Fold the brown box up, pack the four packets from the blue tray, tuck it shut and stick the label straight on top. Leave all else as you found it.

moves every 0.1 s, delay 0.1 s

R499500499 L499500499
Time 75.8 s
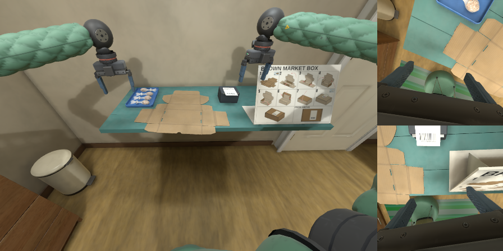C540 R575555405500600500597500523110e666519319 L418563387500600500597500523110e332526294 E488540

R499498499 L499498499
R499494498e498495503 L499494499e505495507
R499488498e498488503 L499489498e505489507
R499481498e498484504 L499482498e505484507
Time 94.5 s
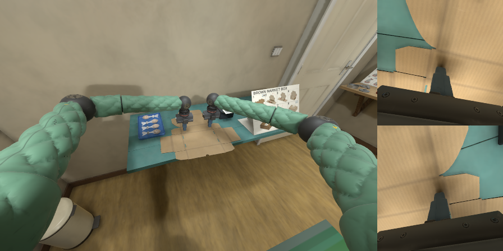C539 R539645432499600500597501525000e630577341 L490645420500600500597500524000e383562354 E504539

R539487507 L461487489e468496484
R538489507 L461489490e469497483
R534491507 L465491491e473499484
R527492506 L472492493e481499488
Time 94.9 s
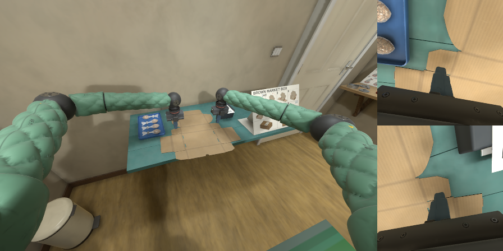C539 R554640435500600500597501524000e636574338 L474640416500600501597500524000e371560348 E504539

R518497503 L483496495
hold
R501500499
hold
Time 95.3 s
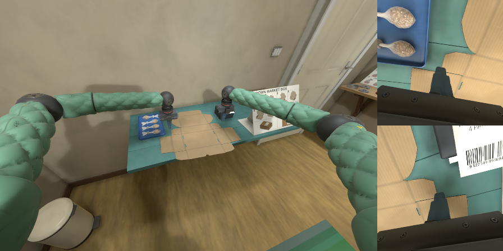C539 R561638437500600499597501524000e639573336 L466638414500600500597500524000e364559344 E504539

hold
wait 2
R500501499
hold
hold
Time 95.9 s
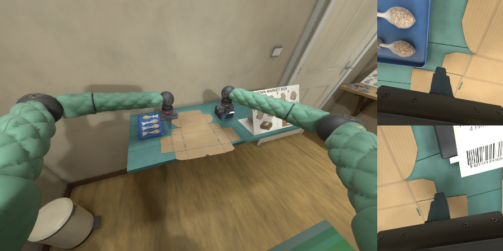C539 R561638437500600500597500524000e639573336 L466638414500600500597500524000e364558344 E504539

hold
R505510500 L495510499
R509521500500501500500 L490520498
R507526499 L492525498
R502523499 L498524499
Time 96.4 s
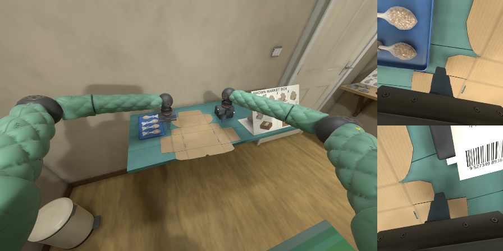C539 R563644438500600499597500523000e639577336 L463644414500600500597500524000e363562343 E504539

R500518499 L501518499
R500509499501500500500 L502509499
R500505499e491502506 L502505499e505503503
R501505499 L502505499
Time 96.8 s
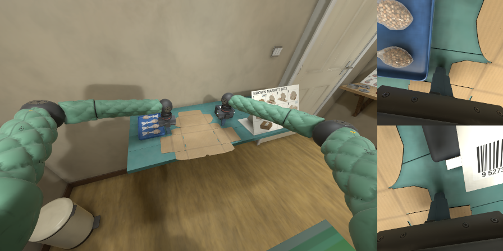C539 R563650438500600500597500523000e639579335 L463650414500600500597500524000e364565343 E504539

R501505499
hold
hold
R495504498 L506502500
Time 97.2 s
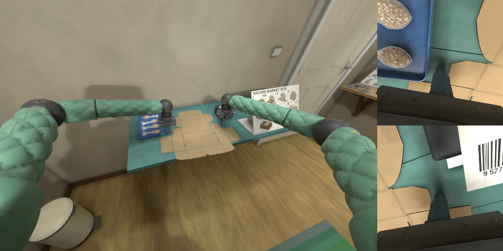C539 R563650438500600500597500523000e638578336 L464650414500600500597500524000e364564344 E504539

R490502496 L511501501
R490502496 L510501501
R495501498500500501500 L505499500
R497495498499500503500 L504494500501500497500
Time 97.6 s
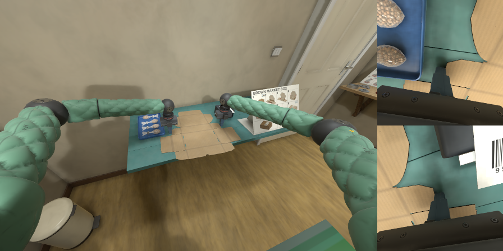C539 R560650437500600500597500523000e638578337 L466650415500600500597501524000e366564345 E504539

R496488498499500506500 L504487500502500494500
R495483497499500508500 L506482499502500492500
R493481497498500508500 L508481500502500492500
R490481496498499508500 L512481501502500493500
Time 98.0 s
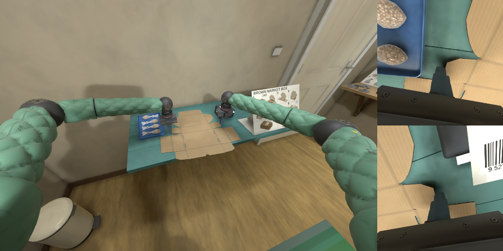C539 R559646437494600499597506523000e640578335 L467646415506600501597494524000e363563342 E504539

R489483497498499508500 L513482501502500492500e499501499
R500499499498500510500 L502498499502500490500e489508491
R511514501497500513500 L490514496503500488500
R513524501497500513500e498521496 L488523496503500487500
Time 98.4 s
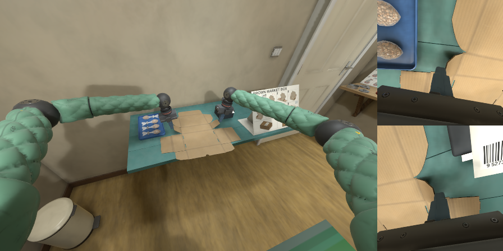C539 R558642437479598495595521523000e641582333 L468642415520598505595479523000e356566337 E504539

R507522501498500511500 L494523498503500488500
R502516499498501510500 L500515499503500490500
R498504498499501508500 L504503500502500492500
R496496498499500506500 L506496500502500492500
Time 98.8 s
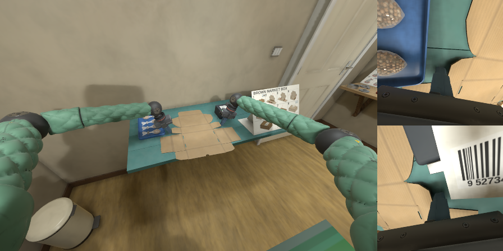C539 R560649437464593491590538521000e643588330 L467649415536593509590463522000e351572331 E504539

R494492497499500504500 L508492500502500491500
R491488497500500503500 L510489500502500492500
R488487496 L513488501501500495500
R483491495500500499500 L518490503500500502500e516497515
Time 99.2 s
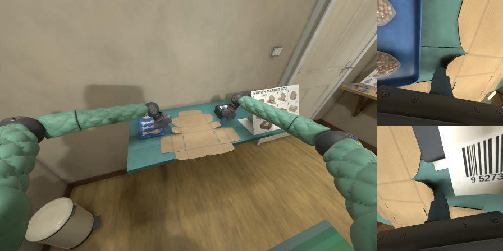C539 R557645436459591490588542521000e643587331 L470645415547588511585452521000e349574329 E504539

R481495495500500497500 L521493504498500510500e527489526
R478495494502500492500 L524494504497500514500
R477495494503500488500 L524496504497500515500
R476496493503500487500e478485519 L524496504497500514500
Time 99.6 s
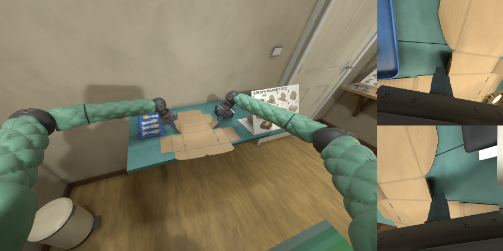C539 R548642434467594492591534522000e639584334 L478641418534594508591465522000e361567341 E504539

R476501493503500488500 L526501504497500513500
R474507493502499491500 L528506505498500510500
R478510494501500493500 L524509504498500508500
R480511494501500493500 L520510503499500507500
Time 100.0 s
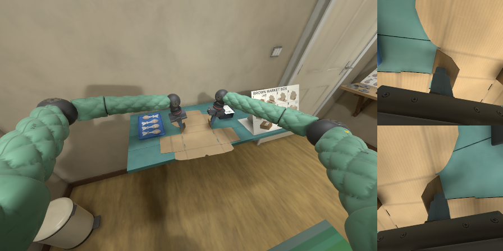C539 R537643432482598496596518523000e632580340 L489643420517598504596482523000e377565351 E504539

R485512495502500494500 L516512502499500506500
R491511496502500495500 L511512501499500505500
R498509498501500496500 L506509500500500505500
R499505498 L503505499500500503500
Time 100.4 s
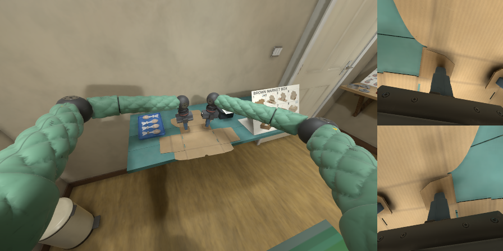C539 R532648430491600498597509523000e627581342 L494648421508600502597491523000e386566355 E504539

R500502499500500499500
hold
hold
R503487494 L500487493e497495499
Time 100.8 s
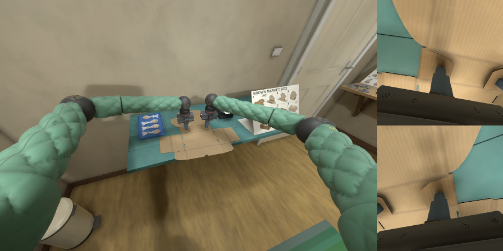C539 R532648430493600498597507523000e627581343 L495648422507600502597493523000e386566356 E504539

R507473487 L500473485e493488498
R514468476501500498500 L499469472500500502500e491487497
R521475465501500497500 L498476459499500504500e490490496
R527484460501500497500 L495483453499500504500e487493494
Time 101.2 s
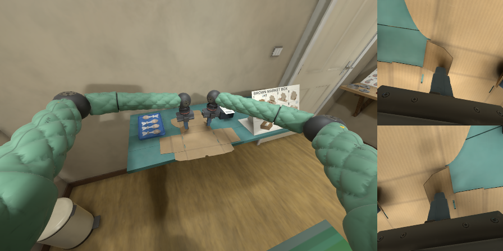C539 R536638422495600499597505523000e638575337 L495638412505600502597495523000e382559353 E504539

R531492460500500496500 L491491452499500504500e484497492
R535497464 L484497452e477498488
R538501468e529498476 L478501454499500501500
R542503470e530497473 L475503455
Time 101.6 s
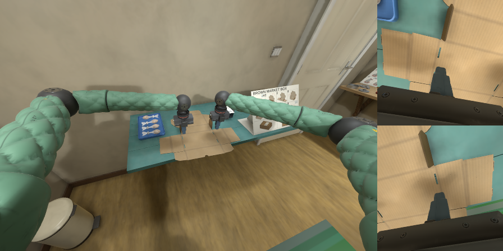C539 R547634409499600501597501523000e648572330 L490634395501600501597499523000e374556351 E504539

R542502471 L475502456
R543504470 L475504455
R541506471 L477506456
R529514475 L486514465
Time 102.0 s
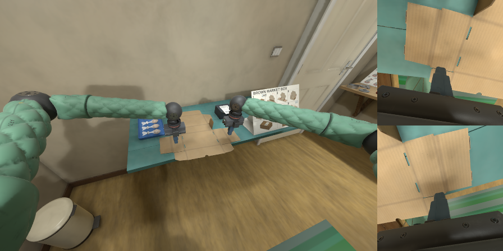C539 R566635396499600500597501523000e665571314 L479635375500600501597499524000e361556342 E504539

R518521479 L494522474
R507516489 L499515487e498508498
R502506497 L500505495e501502500
Le500500500
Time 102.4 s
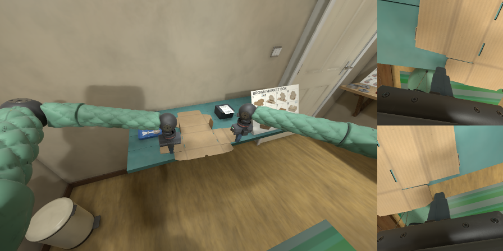C539 R575641388499600500597501523000e671573306 L475641364500600501597500523000e355560338 E504539

R501500498
L501500499
hold
R500504499 L500504499
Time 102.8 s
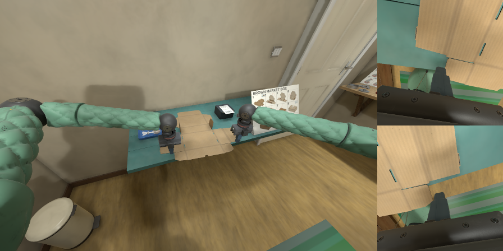C539 R575642388499600500597501523000e671573305 L475642364500600501597500523000e356560338 E504539

R499511498 L499512498
R499517496e494505507 L499517496
R499518495501500499500 L499518496
R499515496 L500515497
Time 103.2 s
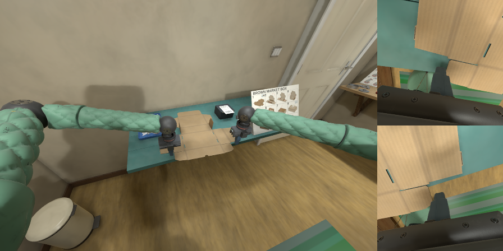C539 R574646387499600499597501523000e671574306 L475646363500600500597500524000e355562338 E504539

R498511497 L502510498
R496506498 L505505499
R493502498 L509502501
R492501498 L510502501
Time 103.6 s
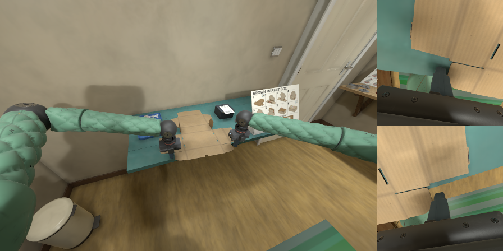C539 R573650386500600500597500523000e670576306 L475650363500600500597500524000e356565338 E504539

R496500498 L506501500
R498496498499500502500 L504498500500500499500
R498490499499500505500 L504491500501500496500
R496485498499500507500 L505485500502500493500e489495492
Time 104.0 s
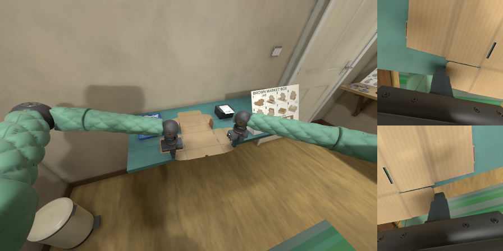C539 R571650386500600500597500523000e670576307 L477650363500600500597500523000e358565339 E504539

R494483497499500507500 L506482500502500492500
R492483497498500508500 L509481501502500493500
R488482496498500508500 L513481502501500493500
R494490497498500509500 L508490501502500491500
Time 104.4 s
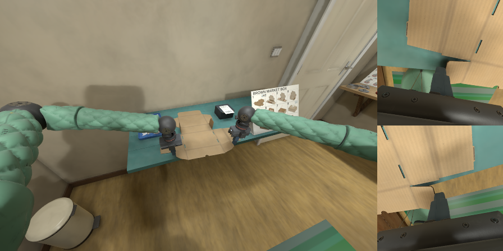C539 R569643385490599498597510523000e672575305 L479643364509600503597490523000e354563337 E504539

R506506500498500512500 L495506498503500488500
R513519502497500513500 L488519496503500487500
R511525502497500513500 L490524497503500487500
R504521500498500511500e500513495 L497520498503500489500
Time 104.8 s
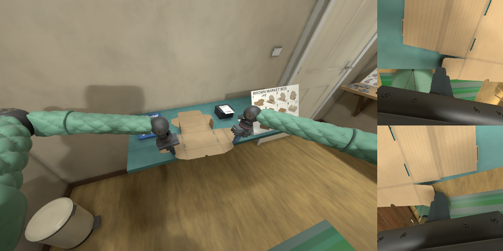C539 R570644385475597494594526522000e674578300 L478644364525597506594474523000e346566328 E504539

R500511498499500508500e499507499 L502510499502500492500
R497500498499500508500 L505500500502500492500
R495494498498500510500 L507494501502500491500e492502491
R493490497498500509500 L509491500502500491500e494501493
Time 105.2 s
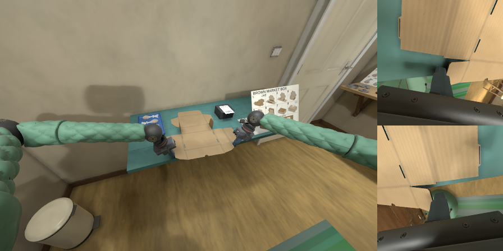C539 R570649385461592491589540522000e676581296 L478649364539592509589460521000e340571321 E504539

R490488497499500507500 L511488501502500493500e498499498
R486490496500500501500 L515489502500500499500e508499510
R482492495502500494500 L519491503499500507500e521496525
R479494494503500488500 L522494504497500512500
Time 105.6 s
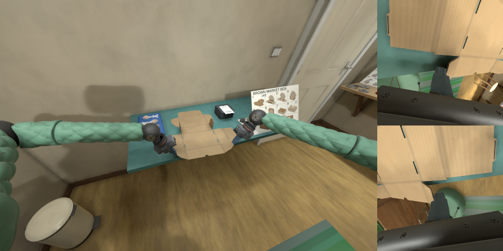C539 R566644385454588489585548521000e676581296 L482644365546588511585452521000e340571321 E504539

R478496494503500485500 L524496504497500515500
R477496494503500486500 L525496504497500515500
R476498493503500487500 L526498504497500513500
R475504493502500489500 L527504504497500511500
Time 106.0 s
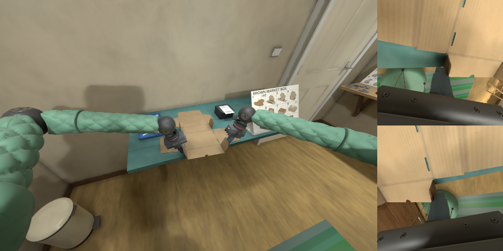C539 R557641383471596494593529522000e670578306 L491641367528596507593471522000e356567337 E504539

R475509493501500492500 L526509504498500508500e539500526
R479510494502500493500 L522510504499500507500e534500521
R482513494502500493500 L519512503499500507500e532502518
R488514495501500494500 L514513501499500506500
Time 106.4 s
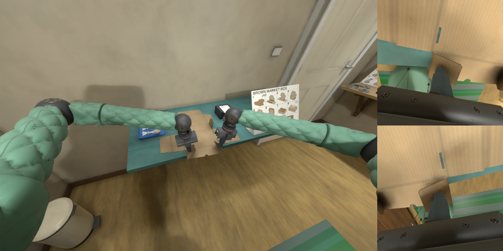C539 R546643380486599497596515523000e662578315 L502644369515599503596485523000e373565349 E504539

R494511497501499495500 L508511500499500505500
R498508499501500497500 L504507500500500504500
hold
R500502499 L502502499
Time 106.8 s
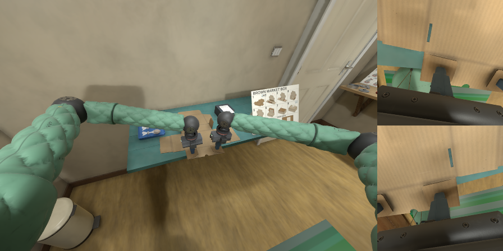C539 R543648379493600498597507523000e658580320 L505648370507600502597493523000e381566354 E504539

Re494499506
hold
hold
R500486500 L501487499
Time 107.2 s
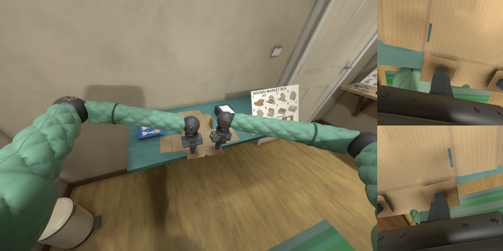C539 R543648379493600499597507523000e658579320 L505649370506600502597493523000e381566354 E504539

R499469501500499500510 L501471499
R500461503501496500507 L501462497502500500500
R501465504501493500510 L500465494505500502510e497480500
R502473506502488499500 L499473491510500503509e500479501
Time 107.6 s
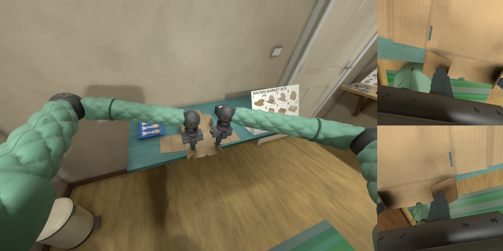C539 R542636380494600499596506527004e658572321 L505636369506600504597493523000e380558354 E504539

R502483508503484498513 L498485488515499505515
R503491509503483498500 L497494486516499506500
R503493510504483498508 L496496487516500505512
R503496509504482498500e493493508 L495500486516500505500
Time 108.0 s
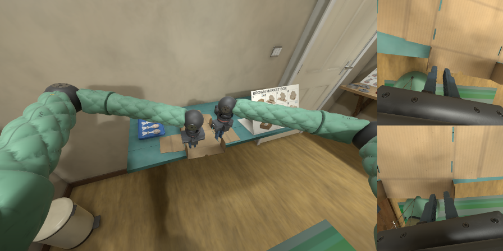C539 R543629383496600501589503546017e657569322 L504630365500597523597495523015e382553355 E504539

R503497509503482498507 L496501486517499506506
R503497509503483498500e494500506 L497501486517499506500e517497507
R503498509504483498507e493498507 L497501487516499505507e517498508
R503498509504482498500e493496507 L497501486517499505500e520500508
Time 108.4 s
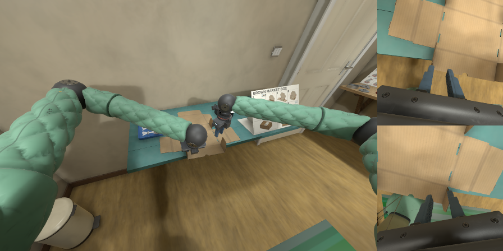C539 R544627388498600506571497571039e656566324 L502630359491587549597498523034e391550359 E504539

R503498508504483498507e494497506 L496501486516499505506
R503498508504483498500 L496501486516500506500
R503498509503483498507 L497502487515500505500
R503498509503483498500 L499501491510499503500
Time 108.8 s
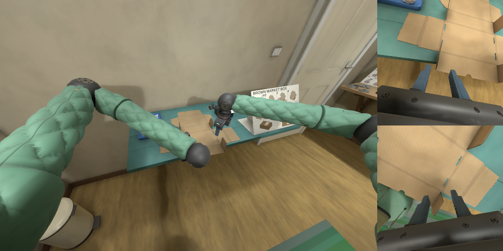C539 R544626392499599511552491585046e656564324 L500630354485573567597499523040e400551363 E504539

R502498509504482498508
R502498509504482498500
R503498509504482498507
R503498509504483498500e496497504
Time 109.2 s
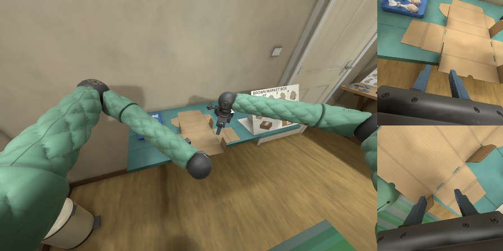C539 R545625397498599516527485595061e656563325 L500630352482567573597500524040e405552364 E504539

R503497508503483498507e495495505
R503497508503482498500
R503498509504482498507
R503498509504483498500
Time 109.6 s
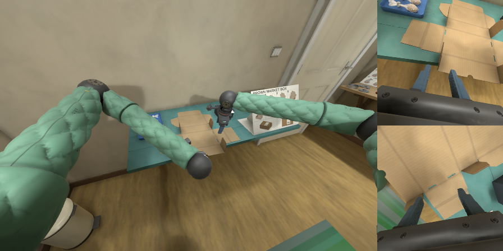C539 R546624401497598520499480598075e656561324 L500630352482567572597500524040e405553364 E504539

R503498508503484498500
R502499504502490499500
hold
R501500499
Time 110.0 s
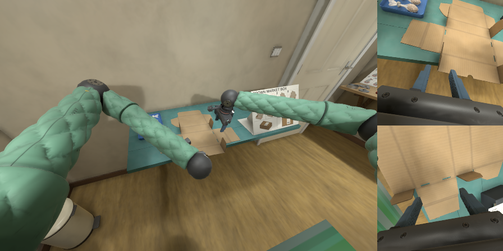C539 R547623404495597523477476594082e657561324 L500630352482567572597500524040e405553364 E504539

hold
L500502501
R501501501 L498509510
R501502503 L497517520e484500497
L496522525500501500500
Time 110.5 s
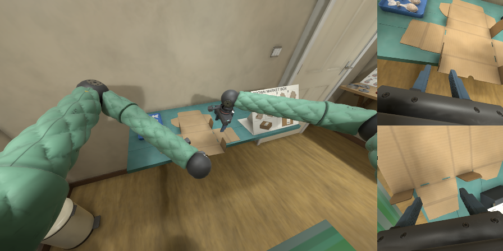C539 R547623405494597523477476594082e657561324 L499632354482567572597500524040e403553364 E504539

L495523525
L495522523
L496518519e490506496
L499511511e495501498
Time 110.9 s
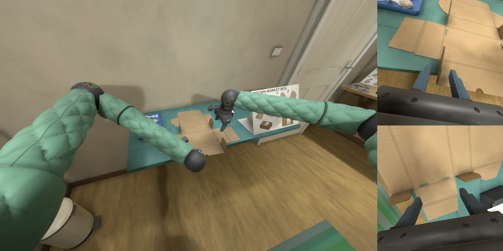C539 R547623405494597523477476594082e657561324 L497641365483567572597500523040e398555362 E504539

hold
L501500499
L500501499500500500460
hold
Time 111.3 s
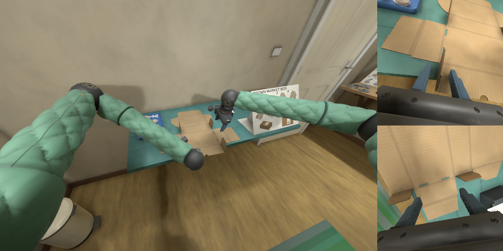C539 R547623405494597523477476594082e657561324 L496644368483567572597500523040e398555362 E504539

hold
hold
hold
hold
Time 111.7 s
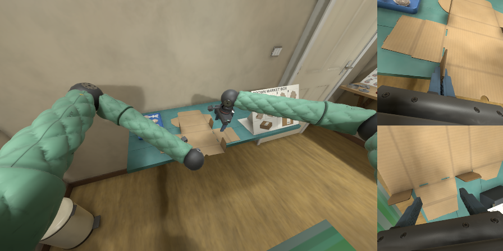C539 R547623405494597523477476594082e657561324 L496644368483567572597500523003e398555362 E504539

L501499499499500500500
L501498500492500498500
L500498502485500497500
R500500499 L500497504482500496500e472492490
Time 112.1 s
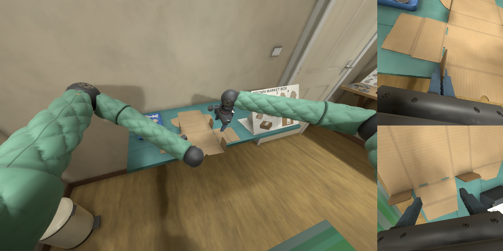C539 R547623405494597523477476594082e657561324 L496644369484573567597500523002e395555361 E504539

Re495502505 L500497504481499496500e474492490
Re495502505 L500497504481499496500e476496490
Re495501505 L500497504481500496500e477498490
Re495499505 L499498504480500495500e479499490
